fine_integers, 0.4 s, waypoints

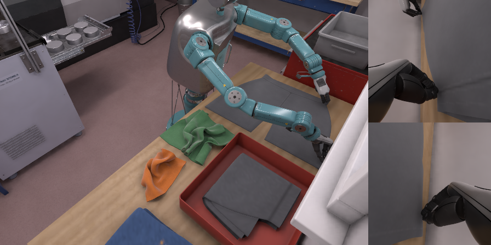R 780 -362 26, 39 -38 -84, 75 66 5, 0, tips 14 47 123, 22 53 126, 3 46 124. L 749 53 29, 50 21 -84, -46 89 -5, 0, tips 15 -46 124, 22 -52 126, 5 -50 125. Base. Camera 507 -1137 867, -31 60 -74, 88 47 0
78004,-36164,2624,10907,23523,-2549,0,1430,4684,12348,2166,5296,12584,309,4587,12371,74882,5311,2882,-6313,24914,1154,0,1486,-4646,12374,2233,-5225,12575,511,-4963,12490,0,0,0

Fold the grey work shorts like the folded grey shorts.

77643,-36364,3077,13686,23391,-2083,551,1513,3498,12412,2101,5874,12502,393,5919,12522,74742,5577,3271,-8951,25341,909,492,1548,-3545,12458,2073,-5860,12560,428,-5825,12568,-14,-18,0
